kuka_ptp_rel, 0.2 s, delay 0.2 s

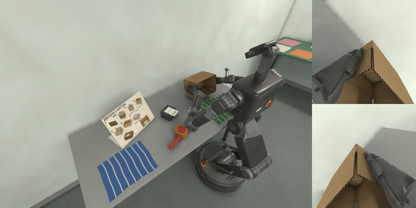R joints 21 51 -42 112 20 -27 136, 509 -151 962, 42 89 -18, 80 -46 -38, 30, tips 56 104 75, 27 144 97, 5 154 101, -18 146 97, -40 123 85. L joints 27 28 -50 110 2 -45 141, 508 0 958, 42 -89 -19, -80 -46 38, 30, tips 56 -104 74, 26 -144 97, 4 -153 101, -18 -145 97, -40 -123 86. Torso joints 348. Base. Camera -389 914 1876, 67 -33 -67, -50 -86 -8

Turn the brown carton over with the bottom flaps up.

R: PTP_REL {A1 5.24, A2 0.55, A3 -2.18, A4 -0.53, A5 8.73, A6 -5.07, A7 -1.93}
R: GRIP(28.4)
R: SET_thumb({thumb_x 1.0, thumb_y -0.2, thumb_z -0.5})
R: SET_middle({middle_x -0.6, middle_y -1.0, middle_z 0.8})
L: PTP_REL {A1 4.62, A2 0.32, A3 -0.96, A4 -0.76, A5 8.19, A6 -4.80, A7 0.20}
L: GRIP(27.6)
L: SET_thumb({thumb_x -1.0, thumb_y -1.1, thumb_z 0.1})
L: SET_middle({middle_x 0.7, middle_y -1.5, middle_z 0.1})
